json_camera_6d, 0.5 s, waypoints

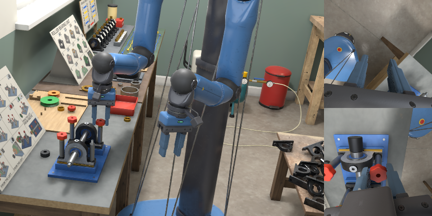R -222 47 1549, -10 91 41, 99 4 14, 34. L 24 132 1303, -17 94 30, -89 -1 -46, 40. Base. Camera 832, 9 -91 -41
{"right": {"position": [-0.222, 0.047, 1.549], "rotation": [-0.108, -0.422, 0.900, 0.989, 0.044, 0.139], "gripper": 0.034}, "left": {"position": [0.024, 0.132, 1.303], "rotation": [0.432, 0.350, -0.832, -0.885, -0.013, -0.465], "gripper": 0.040}, "base": [0.000, 0.000, 0.000]}

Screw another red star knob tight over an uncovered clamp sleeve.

{"right": {"position": [-0.222, 0.047, 1.548], "rotation": [-0.499, -0.399, 0.769, 0.861, -0.131, 0.491], "gripper": 0.049}, "left": {"position": [0.024, 0.133, 1.303], "rotation": [0.432, 0.350, -0.831, -0.885, -0.013, -0.465], "gripper": 0.040}, "base": [0.000, 0.000, 0.000]}
